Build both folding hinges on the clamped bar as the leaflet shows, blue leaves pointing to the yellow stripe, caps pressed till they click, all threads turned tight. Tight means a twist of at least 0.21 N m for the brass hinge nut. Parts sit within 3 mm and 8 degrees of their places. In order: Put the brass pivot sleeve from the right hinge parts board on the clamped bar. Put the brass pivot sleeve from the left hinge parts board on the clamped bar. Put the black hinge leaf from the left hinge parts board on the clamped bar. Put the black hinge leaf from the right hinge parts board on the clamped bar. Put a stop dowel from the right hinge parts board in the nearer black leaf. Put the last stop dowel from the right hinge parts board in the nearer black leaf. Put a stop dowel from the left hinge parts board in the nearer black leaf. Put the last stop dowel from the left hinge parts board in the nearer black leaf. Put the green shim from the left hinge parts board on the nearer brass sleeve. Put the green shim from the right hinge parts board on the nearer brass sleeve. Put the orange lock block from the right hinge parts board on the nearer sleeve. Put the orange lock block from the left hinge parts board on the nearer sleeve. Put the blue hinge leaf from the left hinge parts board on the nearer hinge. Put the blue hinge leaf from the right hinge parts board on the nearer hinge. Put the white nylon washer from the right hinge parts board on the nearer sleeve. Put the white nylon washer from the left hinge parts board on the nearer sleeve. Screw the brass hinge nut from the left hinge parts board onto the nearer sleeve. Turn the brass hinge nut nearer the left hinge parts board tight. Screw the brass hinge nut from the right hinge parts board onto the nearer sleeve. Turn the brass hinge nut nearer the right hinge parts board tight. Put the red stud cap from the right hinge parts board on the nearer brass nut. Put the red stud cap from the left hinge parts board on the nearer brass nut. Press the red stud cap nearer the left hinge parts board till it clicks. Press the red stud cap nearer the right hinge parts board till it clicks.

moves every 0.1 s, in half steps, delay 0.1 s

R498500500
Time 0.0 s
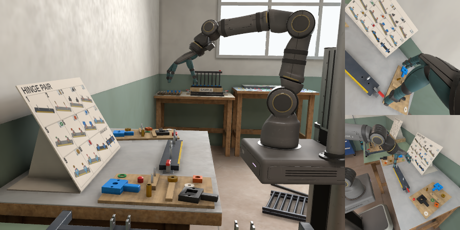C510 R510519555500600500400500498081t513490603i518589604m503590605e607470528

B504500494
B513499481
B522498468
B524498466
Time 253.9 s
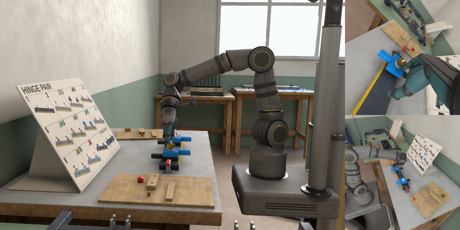C510 R499568512500600500479500402041t513503605i510576604m505536562e575498531

hold
hold
Ri503499501
Ri502501501
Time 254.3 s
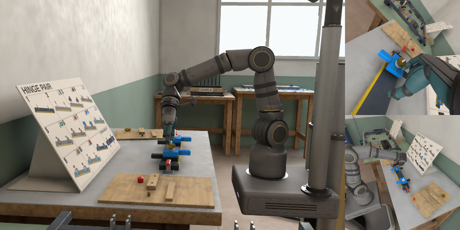C510 R499568512500600500479500402039t512503605i512572605m505536562e576498531

R506500501500492500500i502502501
R511498504500476500500i502503500
R515498503500462500500i502503500
R518498496500452500500i502504500
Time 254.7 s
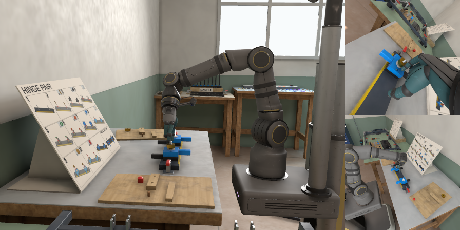C510 R499568512500600500485500401038t512503605i513571606m505536562e575498531

R515498484500450500500i502506500
R506500474502450498500i501508499
R496500466502454498500i501509499
R485500462500460500500i500511499
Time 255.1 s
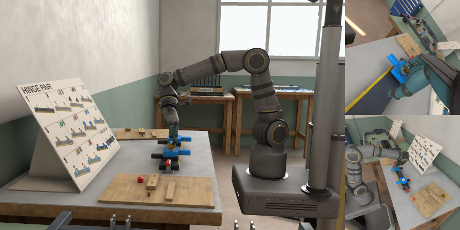C510 R502567511500600500512500401037t512503605i515569606m505536562e571499529

R476500467500472500500i499512499
R470500476i498510499
R467500489i497504499
R470500503i497498500
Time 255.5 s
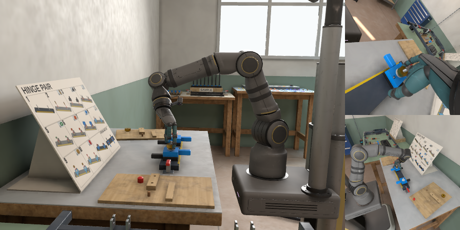C510 R498568506500600501528500404044t512503605i515582605m505536562e564502526

R475500516i498495500
R482500527i498493500
R493500532i499493501
R504500536i500491501
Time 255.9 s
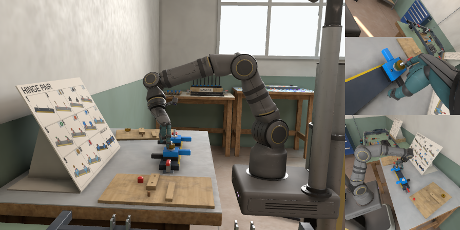C510 R494568507500600500528500404044t513503605i511582604m505536562e560504525

R517500531i502490502
R530500522500498500500i503491501
R537500508i504494501
R535500492i503500500
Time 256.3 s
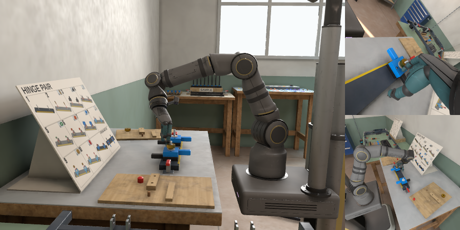C510 R496568512500600500527500404038t513503605i511569605m505536562e561503526

R526500480i503504500
R518500471i501507500
R510500465i501510500
R509500459i499512500
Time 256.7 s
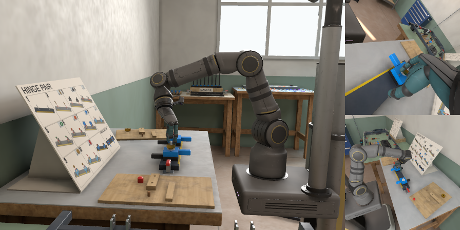C510 R500568510500600500528500404035t512503605i515565606m505536562e565501527

R504500454i498514499
R494502454i497511499
R491502461i498503499
R490502476i498498500
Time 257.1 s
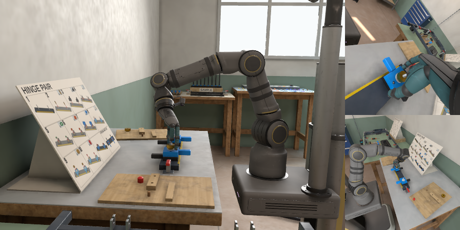C510 R501568502500600500528500404043t512503605i514580605m505536562e566501526

Ri499496500
hold
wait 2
Rt500504500i500494500
hold
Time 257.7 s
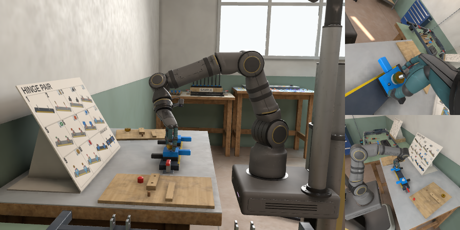C510 R500568500500600500528500404041t513503605i512576605m505536562e565502525

Ri500494500
Rt500503500i500494500
Rt500503500i500494500
Rt500503500i500495500
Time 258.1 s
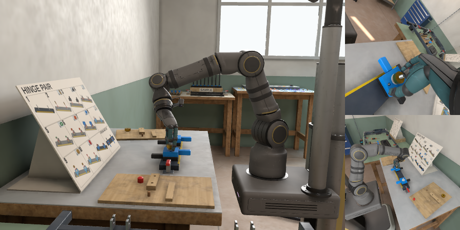C510 R500568500500600500528500404034t512506605i512569605m505536562e565502525

Rt500504500i500495500
Rt500504500i500495500
Rt500504500
Rt500504500i500495500
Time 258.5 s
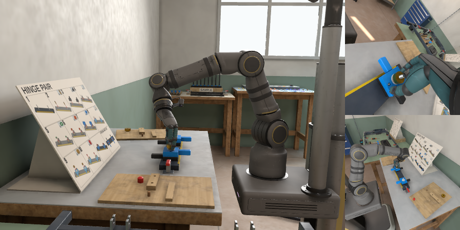C510 R500568500500600500528500404027t513510605i513563605m505536562e565502525

Rt500504500i500496500
Rt500505500i500496500
Rt500505500i500496500
Rt500505500i500496500
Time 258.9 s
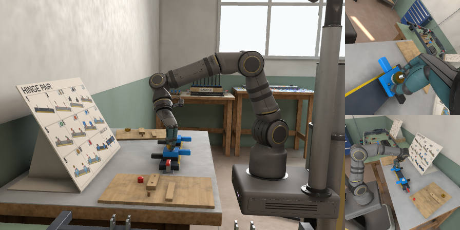C510 R500568500500600500528500404020t513515605i513559605m505536562e565502525

Rt500505500i500501500
R500500502500502500500t500505500i500501500
R498500502500512500500t500505500
R500500500500526500500t500505500
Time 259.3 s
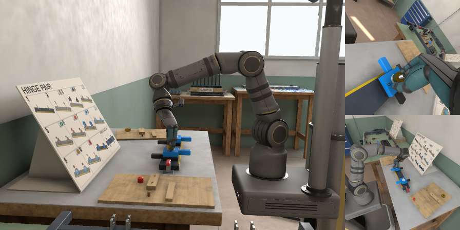C510 R500568500500600500528500404015t513520605i513558605m505536562e565502525

R500500500500542500500t501514496i502485496m500500499
R500500500500554500500t503528489i505472489m500500497
R500500500498560500500t505538480i507463480
R500498502498562500500i507465481m500500497
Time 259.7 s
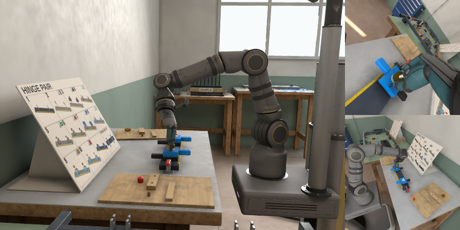C510 R500568500500600501508501400011t512523604i512556605m505536561e569500527

R500498500500564500500t506538479i507464480m500500497
R500498500500564500500
R500498500500564500500m500500497
R500498500500562500500
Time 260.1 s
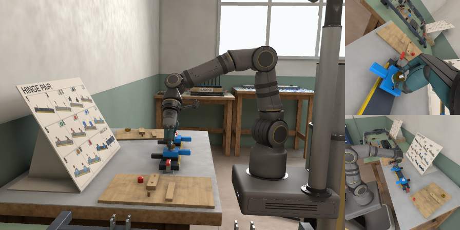C510 R500568500500600500472500404009t510524604i514555605m505537558e578498530

R498498500500562500500
R498498500500564500500t511538480i506465480m500500498
R498498500500564500500
R498498500500562502500
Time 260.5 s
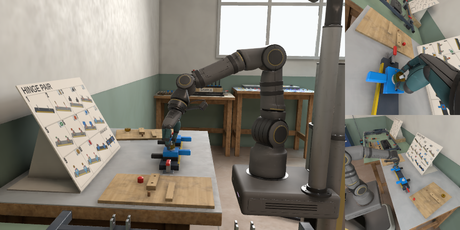C510 R500568500500600500440500420009t508524604i514555605m505537555e586497534

R498498500500550502500t511538479m500501498
R498498500500538500500
R498498500498528500500
R498498500500522500500
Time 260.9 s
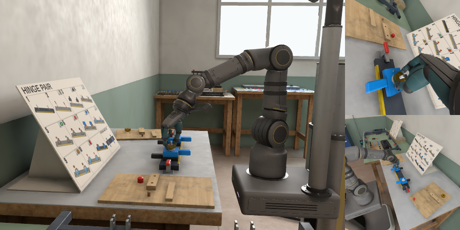C510 R500568500500600500419500442010t509523604i513555605m505537553e591497535

R498498502500522500500
R498498500500520500500t512538479
R498498500500522500500
R498498500500522500500
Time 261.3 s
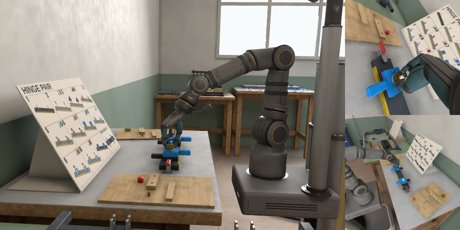C510 R500568500500600500412500453010t509523604i513554605m505538553e593497535

R500498500500522500500
R500498500500522500500
R500498500500522500500
R500498500500522500500
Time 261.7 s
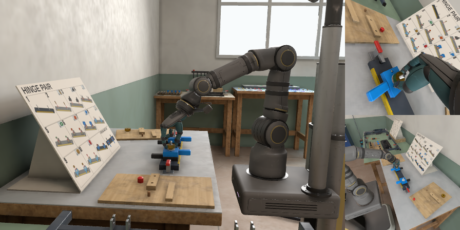C510 R500568500500600500407500464010t511523604i513555605m505538553e594497534

R500498500500522500500
R500500500500494500500
hold
hold
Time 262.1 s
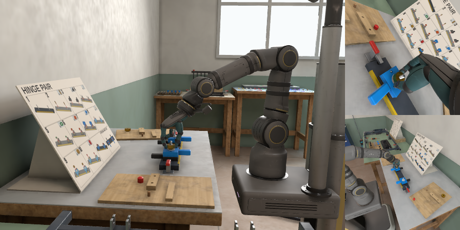C510 R500568500499600500404500473010t511523604i513555605m505538553e595497533

hold
hold
R500498500500508500500
R500498498500514500500
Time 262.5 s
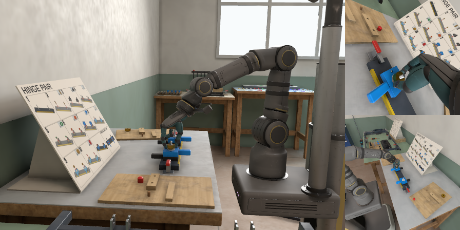C510 R500568500499600500406500467010t512523604i513555605m505538553e595497533

R500498498500520500500t510539478i507466481
R500498498500522500500
R500498500500522500500
R498498500500522500500
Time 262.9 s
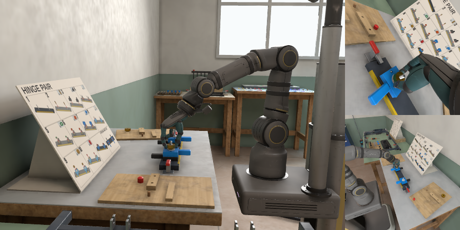C510 R500568500499600500403500475010t511523604i513555605m505538553e595497532

R498498500500522500500
R498498500500524500500
R498498500498524500500
R498498500498524500500
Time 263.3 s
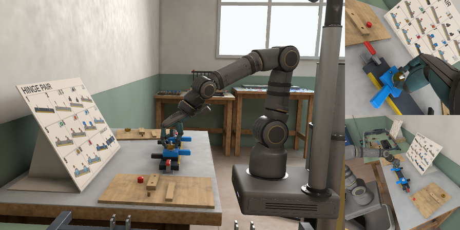C510 R500568500499600501401500487010t511523604i513555605m505538553e596497531

R498498500500524500500
R498498500500522500500t512539479i507466481
R500498500500522500500
R500498500500522500500
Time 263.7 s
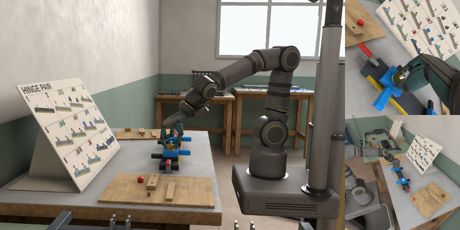C510 R500568500499600500400499500010t511523604i513555605m505538553e596497530

R498498500500524500500
R498498500500524500500
R498498500500524500500
R498498500500522500500
